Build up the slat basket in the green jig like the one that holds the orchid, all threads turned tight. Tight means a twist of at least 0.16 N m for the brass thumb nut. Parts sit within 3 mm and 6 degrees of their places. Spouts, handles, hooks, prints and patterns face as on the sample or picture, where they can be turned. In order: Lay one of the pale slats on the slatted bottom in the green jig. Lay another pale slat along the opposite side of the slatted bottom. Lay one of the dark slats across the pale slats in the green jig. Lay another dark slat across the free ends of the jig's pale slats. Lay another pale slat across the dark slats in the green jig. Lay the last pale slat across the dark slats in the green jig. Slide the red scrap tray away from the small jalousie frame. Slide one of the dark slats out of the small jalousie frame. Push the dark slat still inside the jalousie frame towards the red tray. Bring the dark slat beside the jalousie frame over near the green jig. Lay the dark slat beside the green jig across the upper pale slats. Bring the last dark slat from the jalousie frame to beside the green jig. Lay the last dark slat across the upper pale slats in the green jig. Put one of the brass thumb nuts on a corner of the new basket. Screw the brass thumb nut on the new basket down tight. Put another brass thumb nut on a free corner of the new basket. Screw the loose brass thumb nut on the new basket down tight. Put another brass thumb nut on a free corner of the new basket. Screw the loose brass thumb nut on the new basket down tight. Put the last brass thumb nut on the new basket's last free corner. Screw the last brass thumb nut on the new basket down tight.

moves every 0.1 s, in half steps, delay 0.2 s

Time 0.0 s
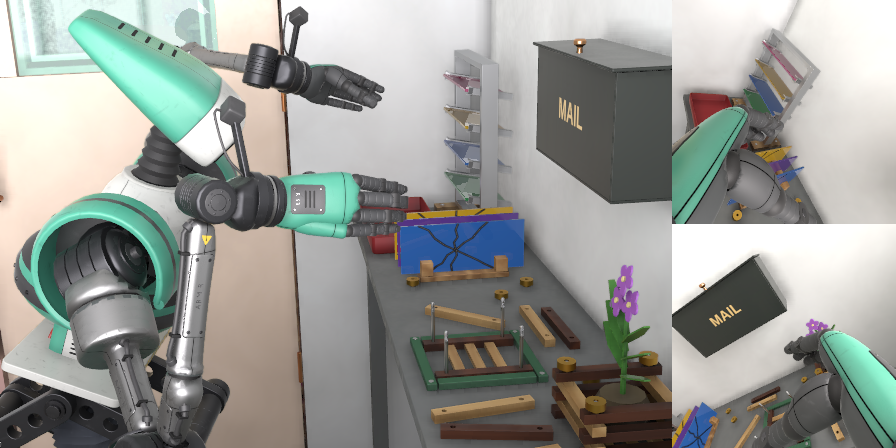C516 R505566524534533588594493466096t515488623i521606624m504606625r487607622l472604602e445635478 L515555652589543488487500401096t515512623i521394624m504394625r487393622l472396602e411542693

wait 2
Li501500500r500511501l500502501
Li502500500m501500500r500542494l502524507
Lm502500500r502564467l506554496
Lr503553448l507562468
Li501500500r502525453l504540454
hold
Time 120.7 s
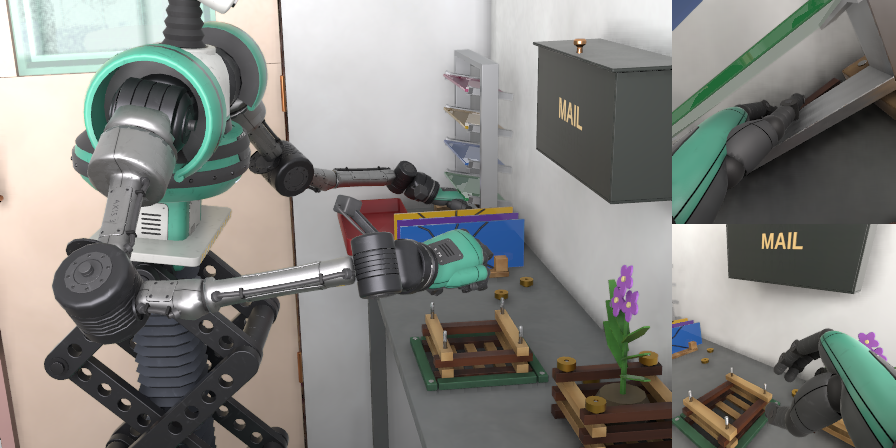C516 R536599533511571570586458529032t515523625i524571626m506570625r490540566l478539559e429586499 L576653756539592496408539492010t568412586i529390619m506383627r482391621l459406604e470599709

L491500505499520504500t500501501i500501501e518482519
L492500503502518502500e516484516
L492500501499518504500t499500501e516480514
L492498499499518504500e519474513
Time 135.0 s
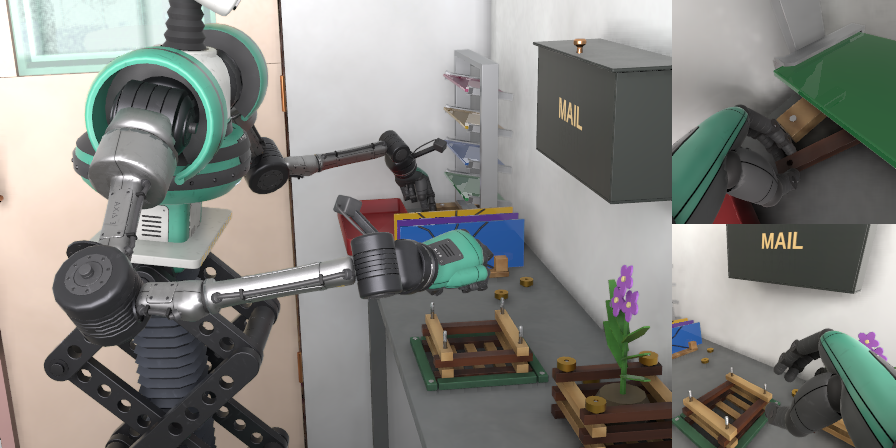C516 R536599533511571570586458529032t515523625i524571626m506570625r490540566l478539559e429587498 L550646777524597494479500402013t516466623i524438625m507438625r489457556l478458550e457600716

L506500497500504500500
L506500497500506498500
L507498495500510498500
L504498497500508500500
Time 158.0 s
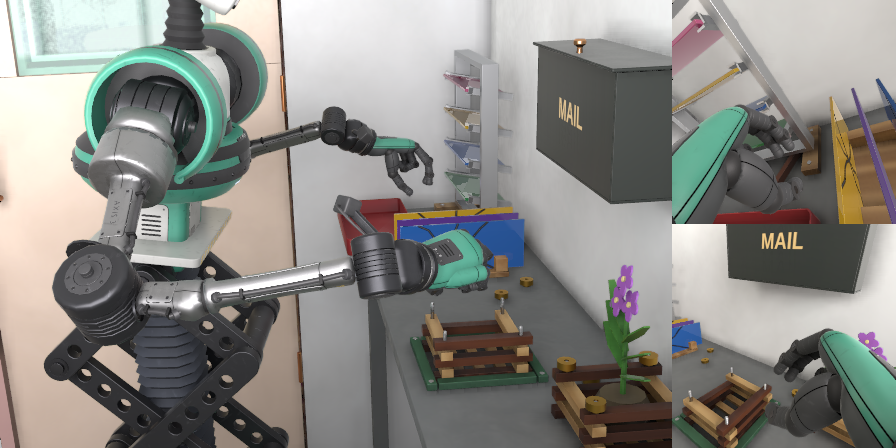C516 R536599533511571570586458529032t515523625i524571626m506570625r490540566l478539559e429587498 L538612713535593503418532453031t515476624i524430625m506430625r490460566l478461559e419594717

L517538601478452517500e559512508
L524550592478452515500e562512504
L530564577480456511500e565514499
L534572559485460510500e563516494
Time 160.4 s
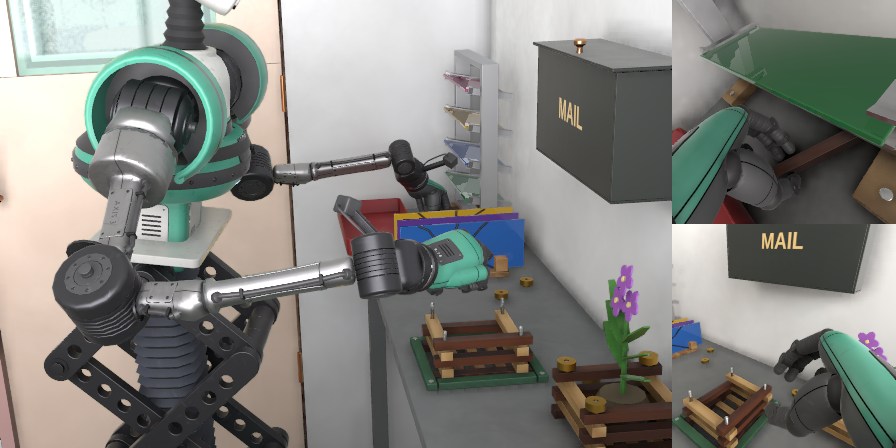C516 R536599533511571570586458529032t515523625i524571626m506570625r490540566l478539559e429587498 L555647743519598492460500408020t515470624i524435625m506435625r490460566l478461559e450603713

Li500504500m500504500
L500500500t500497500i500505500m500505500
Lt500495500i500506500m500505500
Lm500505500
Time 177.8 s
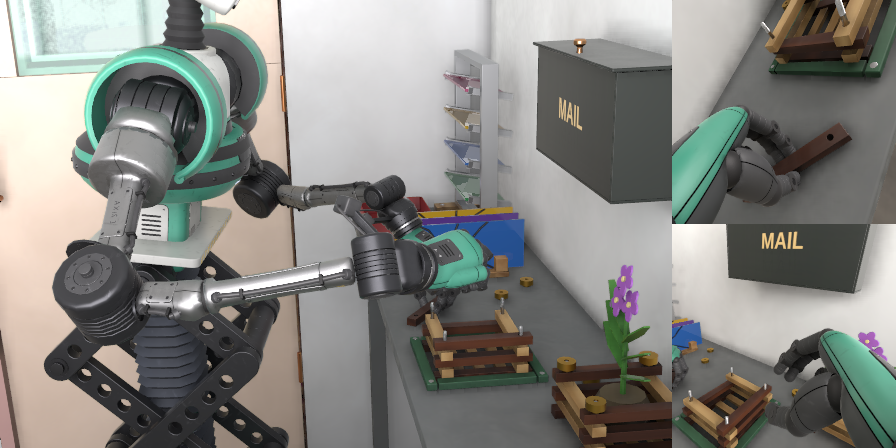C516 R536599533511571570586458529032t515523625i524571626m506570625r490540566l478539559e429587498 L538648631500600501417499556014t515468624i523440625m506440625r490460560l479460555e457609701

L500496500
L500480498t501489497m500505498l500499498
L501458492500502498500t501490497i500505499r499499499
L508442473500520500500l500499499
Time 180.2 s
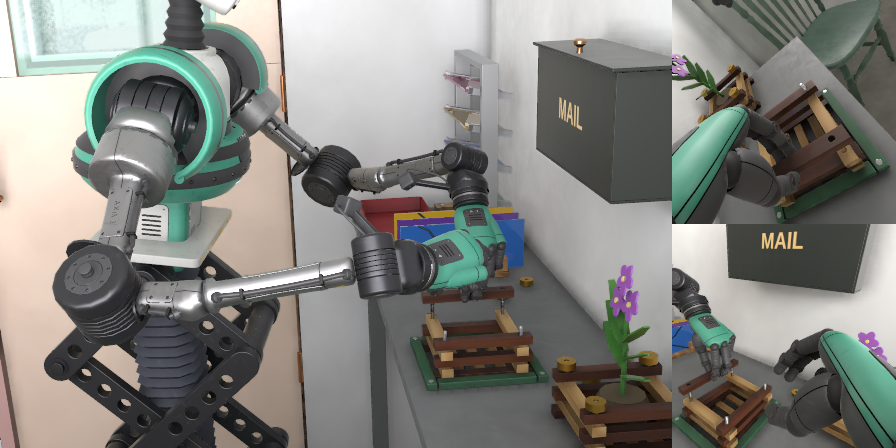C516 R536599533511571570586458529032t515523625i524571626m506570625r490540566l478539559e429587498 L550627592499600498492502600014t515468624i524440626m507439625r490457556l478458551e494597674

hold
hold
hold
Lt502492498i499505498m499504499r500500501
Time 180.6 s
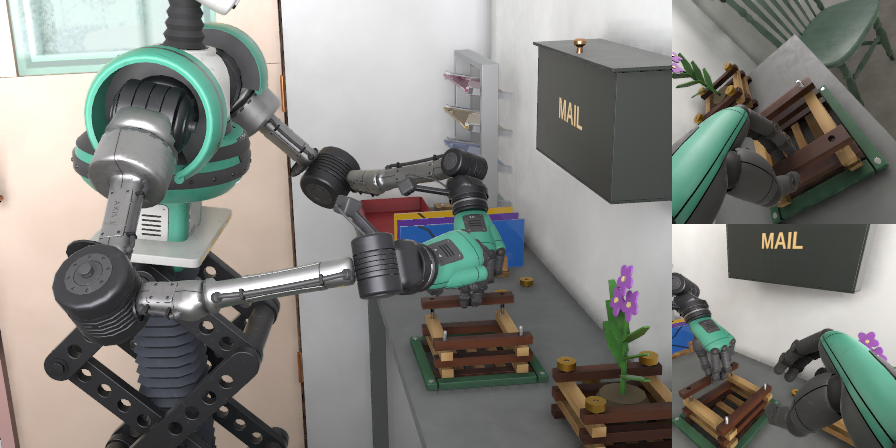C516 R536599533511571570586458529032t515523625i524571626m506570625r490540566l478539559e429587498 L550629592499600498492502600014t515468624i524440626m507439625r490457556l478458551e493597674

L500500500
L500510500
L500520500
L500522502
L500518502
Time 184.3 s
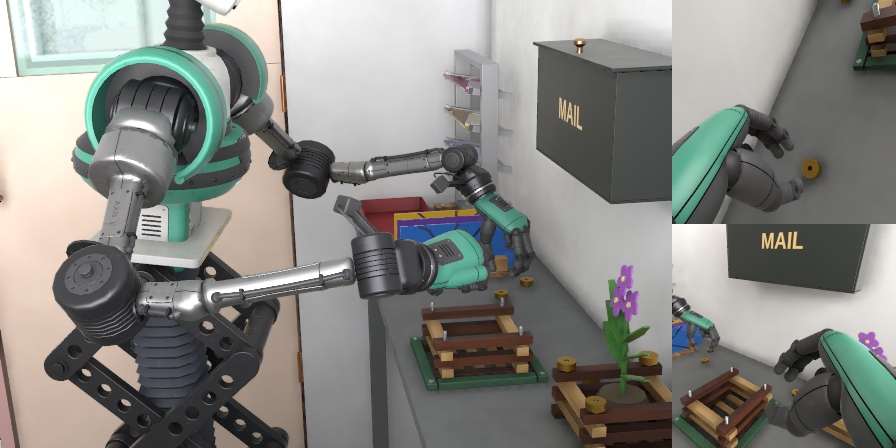C516 R536599533511571570586458529032t515523625i524571626m506570625r490540566l478539559e429587498 L573636645499600500421499562031t515476625i524430625m506430625r490460566l478461560e482599699

L497518496
L493534493
L493544493500500498500
L495542493t500498500
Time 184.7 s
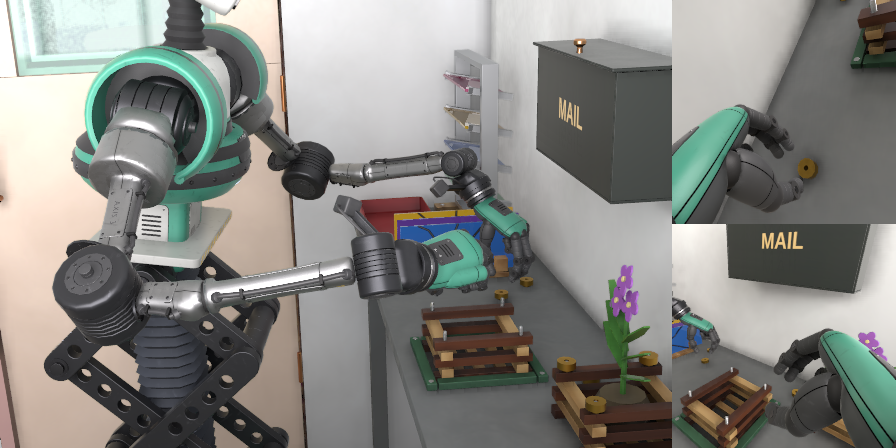C516 R536599533511571570586458529032t515523625i524571626m506570625r490540566l478539559e429587498 L573640644499600500421499562031t515476625i524430625m506430625r490460566l478461560e481600699

L499532496t500494499i499502500m500503499r500500499l501500499
L500520500t500497500i500502500m500502500r499500500l501500500
Lt500498500i500501500r499500500
L498502500t500495499i500503500m500502500r500500499l500500499
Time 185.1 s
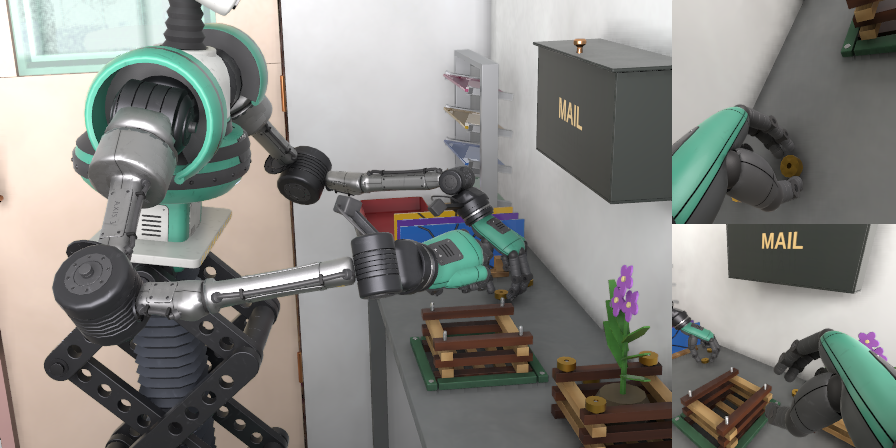C516 R536599533511571570586458529032t515523625i524571626m506570625r490540566l478539559e429587498 L572647643500600500421500562026t516473624i523431625m506432625r490460566l479461559e479602697

Lt500492498i500504499m500504499r500500497l500500497
L500500500t500490497i499505499m500505498
Lt500491498i499504499m500505498r500500497
Lt500493498r500500497l501499498
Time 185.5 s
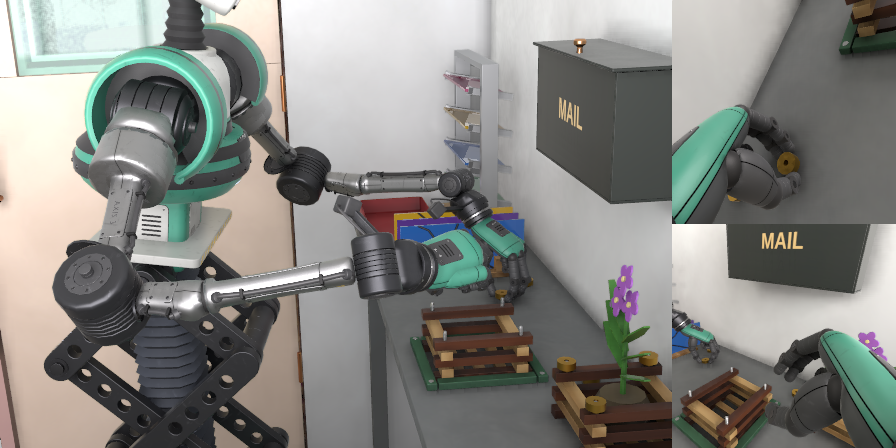C516 R536599533511571570586458529032t515523625i524571626m506570625r490540566l478539559e429587498 L572648643500600500421500562019t516468623i523434625m506434625r490460563l479461557e479602697

Lt500493498l501499498
Lt500492498i500504499r500500497l501499498
Lr500499497l500500498
Lm500505498l500500498
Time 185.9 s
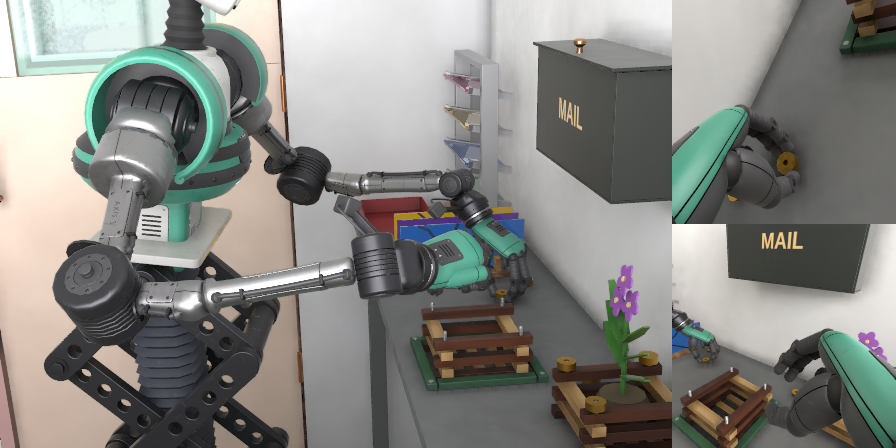C516 R536599533511571570586458529032t515523625i524571626m506570625r490540566l478539559e429587498 L572648643500600500421500562019t516468623i523435625m506434625r490460561l479460555e479602697

hold
Lr500499498l500499498
hold
L500496500
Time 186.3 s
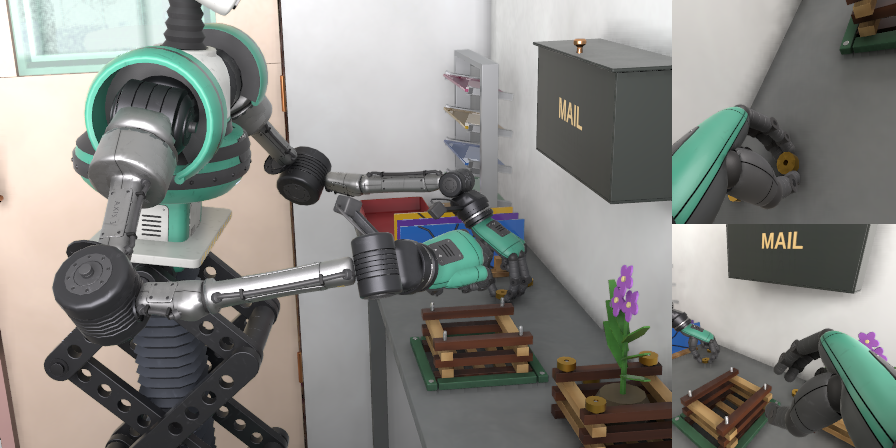C516 R536599533511571570586458529032t515523625i524571626m506570625r490540566l478539559e429587498 L572647643500600500421500562019t515468623i524435625m506434624r490458557l478459552e479602697

L502480502t500493498i500503499m500505499r500499499l500499499
L504460501500498500500t500494499i500502500
L501442478500484500500m500504499
L494434451500466500500
L488444424500456500500
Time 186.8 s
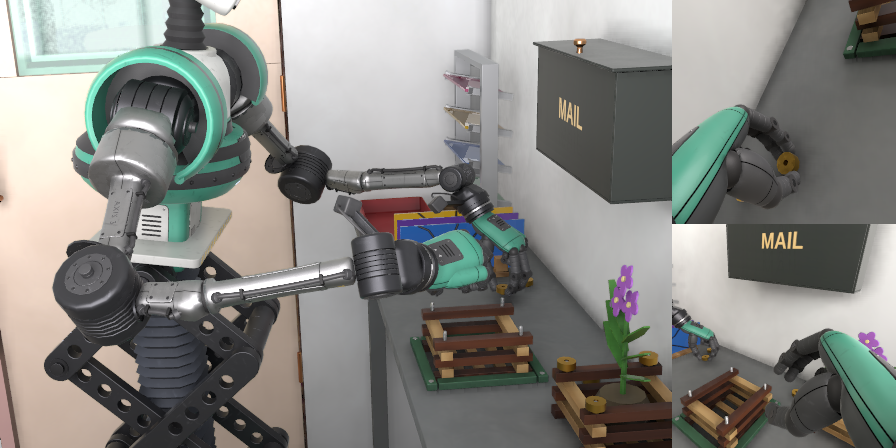C516 R536599533511571570586458529032t515523625i524571626m506570625r490540566l478539559e429587498 L573642643500600500420500560019t515469624i524435625m506435625r490458556l478458551e480601697

L484458407500454500500t500494498
L483468399500452500500
L483472399500452500500
L481474399500452500500e535488422
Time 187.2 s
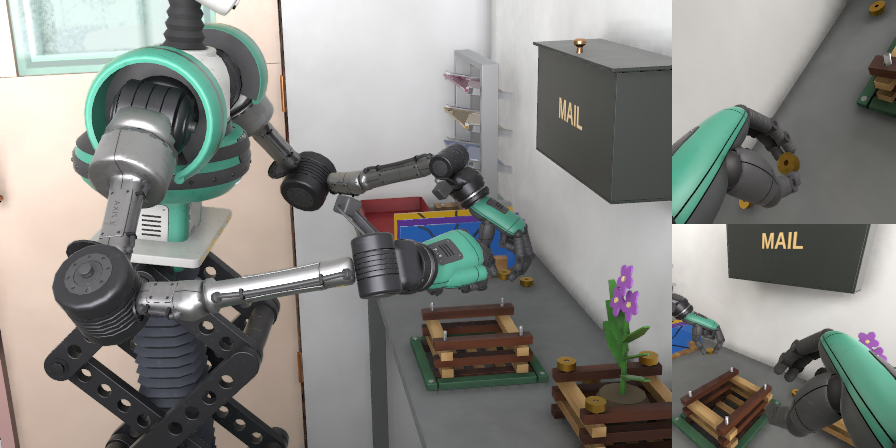C516 R536599533511571570586458529032t515523625i524571626m506570625r490540566l478539559e429587498 L570632626500600500405500532019t515469624i524435625m506434625r490458556l478458551e483604684

L481474401502454500500e549470432
L484476407502456500500e541468423
L485480413500458500500e524474410
L487490434500468500500e517476432
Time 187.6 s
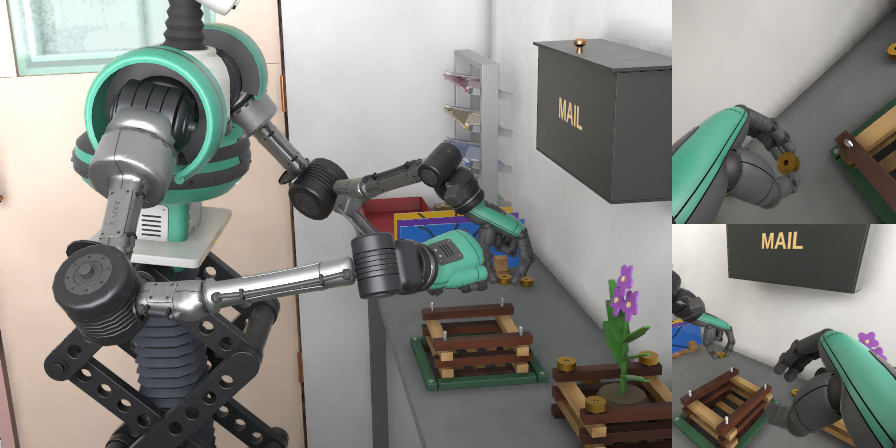C516 R536599533511571570586458529032t515523625i524571626m506570625r490540566l478539559e429587498 L566626603500600501400500494019t515469624i524435625m506434625r490458556l478458551e491600667

L489500458500480500500e515480464
L496502483498490500500t501495499e510488487
hold
L500500500
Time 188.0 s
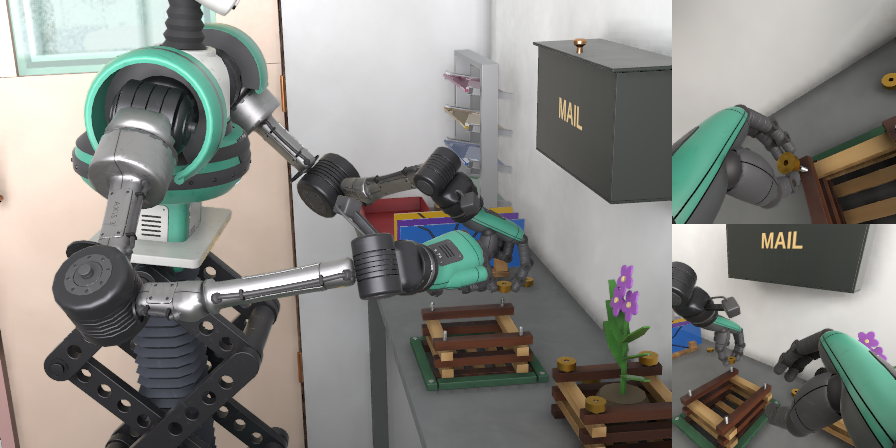C516 R536599533511571570586458529032t515523625i524571626m506570625r490540566l478539559e429587498 L564625593500600501403500477019t515469624i524435625m506434625r490458556l478458551e494596657

hold
hold
L498504500
L496508501
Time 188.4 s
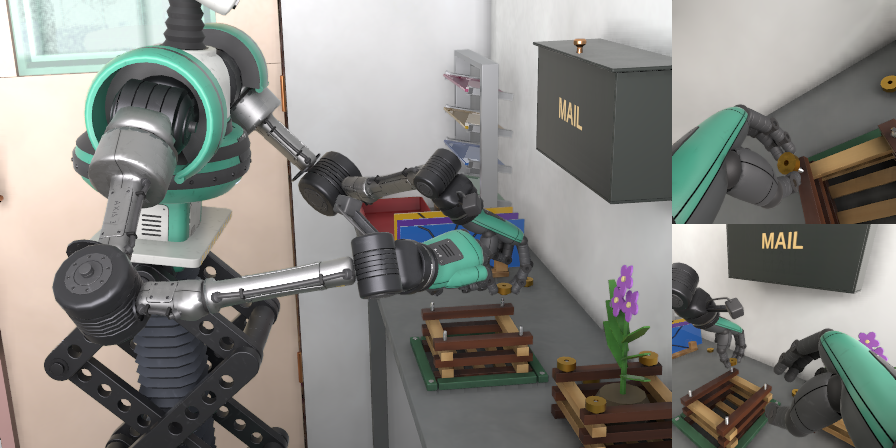C516 R536599533511571570586458529032t515523625i524571626m506570625r490540566l478539559e429587498 L564625593500600500403500477019t516469624i524435625m506435625r490458556l478458551e494596657

L496510501
L498508500
L500510500
L500510500
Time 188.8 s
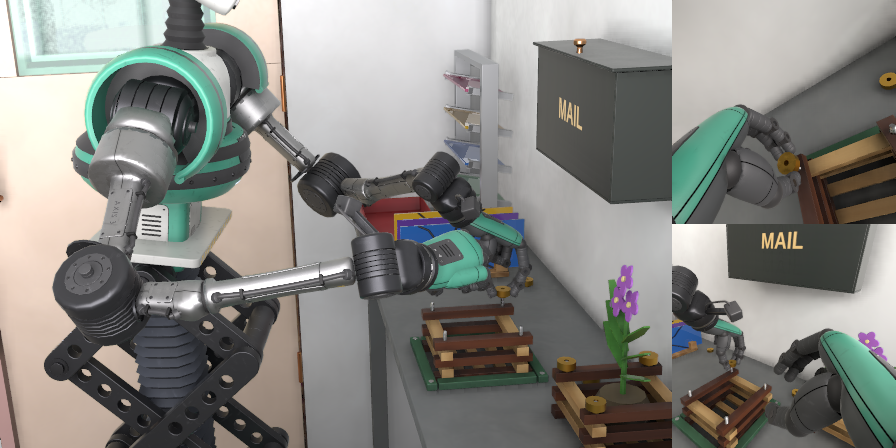C516 R536599533511571570586458529032t515523625i524571626m506570625r490540566l478539559e429587498 L563627593500600500403500477019t516469624i524435625m506435625r490458556l478458551e493597657

L500510500
L500510500
hold
L498502500
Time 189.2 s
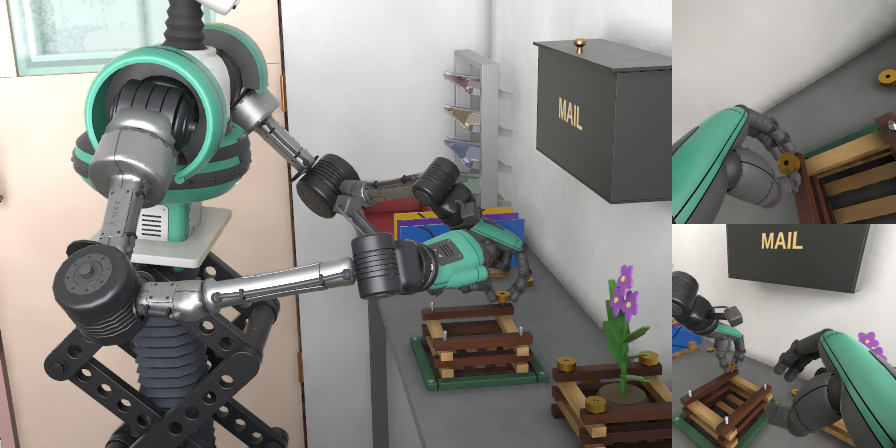C516 R536599533511571570586458529032t515523625i524571626m506570625r490540566l478539559e429587498 L564629593500600500403500477019t516469624i524435625m506435625r490458556l478458551e492597657

Lt500494498m500504499
hold
L498500500500502500500t500493498i499503499
L500500500500526500500t500492498m500505499
L500502502502558500500i499504499
L499502504500586500500t500494499i500503500m500504499
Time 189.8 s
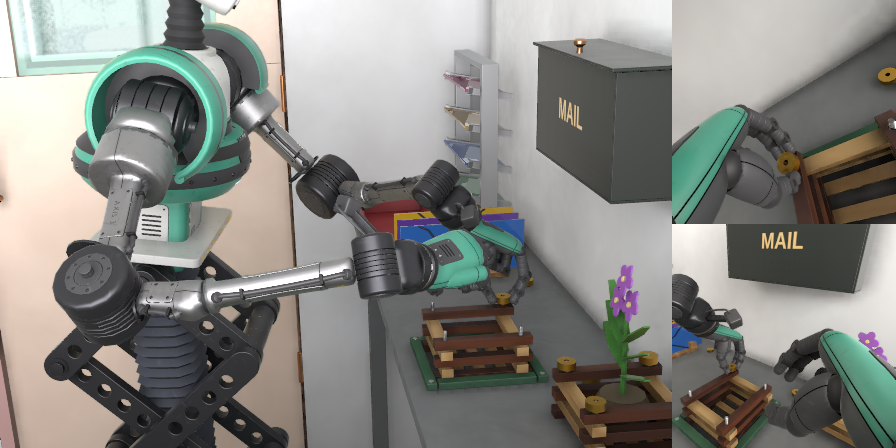C516 R536599533511571570586458529032t515523625i524571626m506570625r490540566l478539559e429587498 L563629593500600500402500479019t516468623i524435625m506434625r490458556l478458551e492598659

L499502504500602502500t500493498i500503499e512490578
L501502504500608502500t499492498m500505498
L502502502500610502500
L502500502498610500500
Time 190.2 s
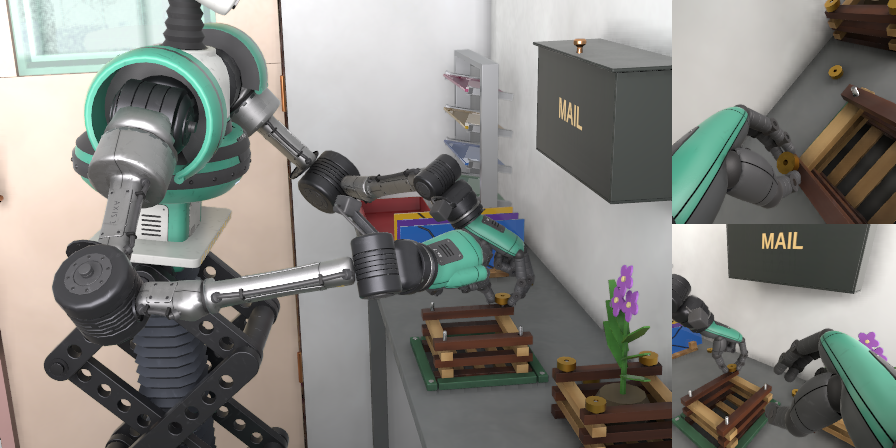C516 R536599533511571570586458529032t515523625i524571626m506570625r490540566l478539559e429586498 L564629593500600501409499542018t516468624i524435625m506435625r490458556l478458551e495596674

L503500504498610500500
L503500504498600502500
L504500503498588502500t500494498m500504499
L502500500498558500500t500497500i500501500m500502500
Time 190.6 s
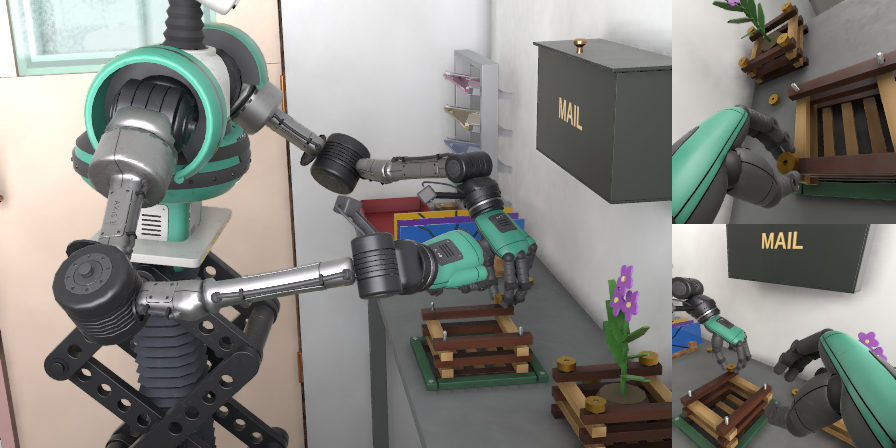C516 R536599533511571570586458529032t515523625i524571626m506570625r490540566l478539559e429587498 L564629594500600501474499597018t516468624i524435625m507435625r490458556l478458551e501588675

L500498500500526500500t499500500i500499500m500499500
L500498500500482500500t499501500
L500498498500444502500t499501500i500498500m500498500
L498498500500420500500t500502500i500498500m500498500
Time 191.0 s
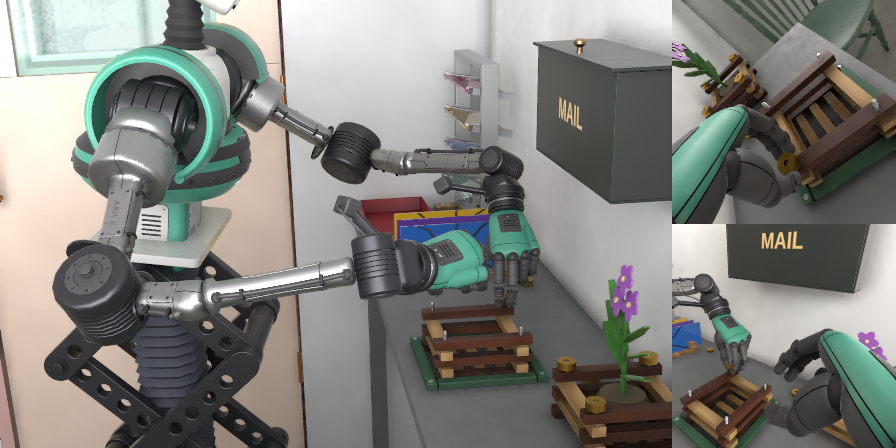C516 R536599533511571570586458529032t515523625i524571626m506570625r490540566l478539559e429587498 L564629594500600500499500600020t516469624i524434625m507434625r490458556l478458551e503586672

L498496500500408500500i500498500
L498498498500402500500
L501498496500400500500t500502500r500502502l500501501
L501498496500398500500t499503500r500501504l501502505
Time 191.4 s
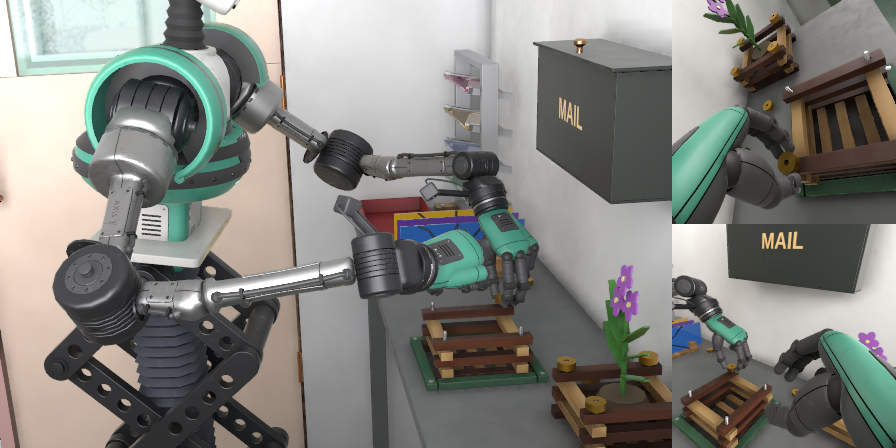C516 R536599533511571570586458529032t515523625i524571626m506570625r490540566l478539559e429587498 L564629594500600501436499577025t516471624i524432625m507432625r490458556l478458551e498592678

L500498498500398500500l500501503
L498500500502400498500r500501507l501502506
L498500500502400500500t500499500m500501500r500501506l501501505
L498500498502408500500t500496500i500503500m500505500e502490422
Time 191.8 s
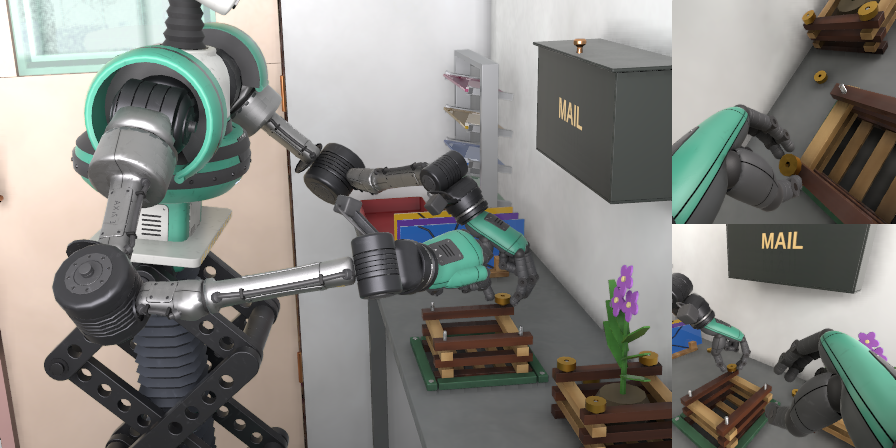C516 R536599533511571570586458529032t515523625i524571626m506570625r490540566l478539559e429586498 L564629593500600500403500523027t515474624i524432625m507432625r490459560l478460554e494597668

L496500497502420500500l500500502e518470438
L498500500502448500500t500496500m500505500
Lt500496500i500503501m499500500
Lt500501500i500503501m500499500
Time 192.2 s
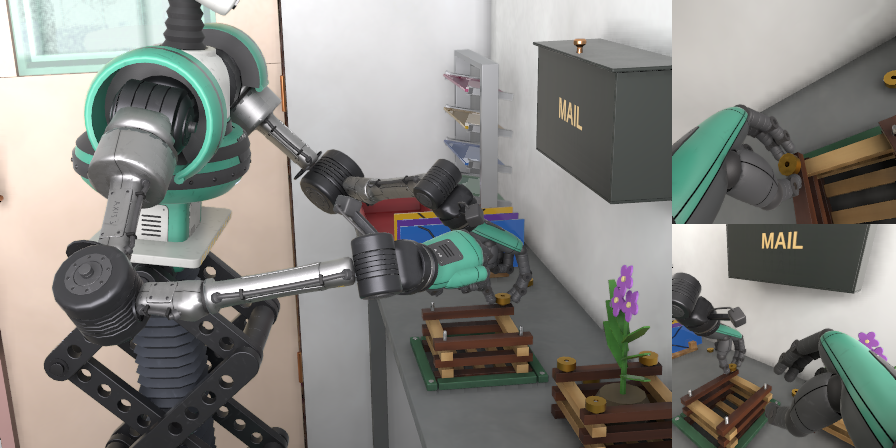C516 R536599533511571570586458529032t515523625i524571626m506570625r490540566l478539559e429586498 L564629593500600500408500462022t515471624i524434625m507435626r490460566l479461559e496593655

Li500504500
Lt500496499i499501499m500503499
L500500500502524500500t501491498i499503498m500506498r500500498l500500498e507502525
L500500500500554500500t500494499i499502499m500504499r500500497l501500497
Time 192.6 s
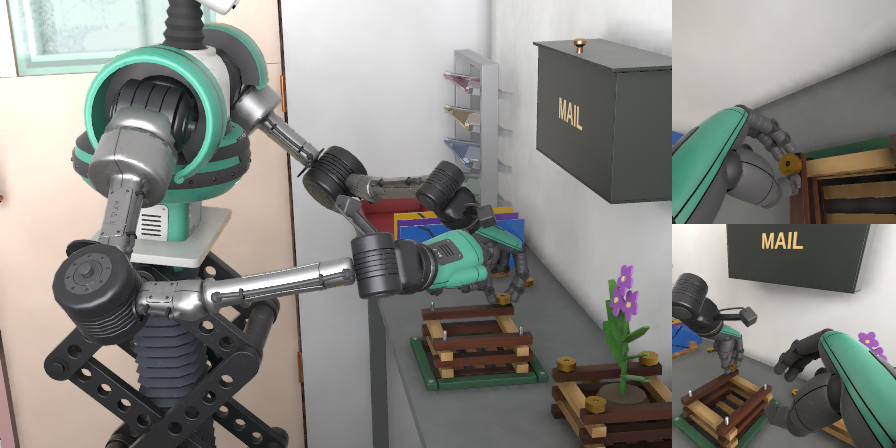C516 R536599533511571570586458529032t515523625i524571626m506570625r490540566l478539559e429587498 L564629593500600500409500458022t515472624i524436626m507434626r490460566l479461559e496593655

L500500502500578500500t500494499i499503499m500503499
L499500504500592502500t500493498i499504499r500500497l501499497
L499500504500598502500t500492498m500504499r500500497e507490582
L500500502498600500500t500491498i500506499l500500498
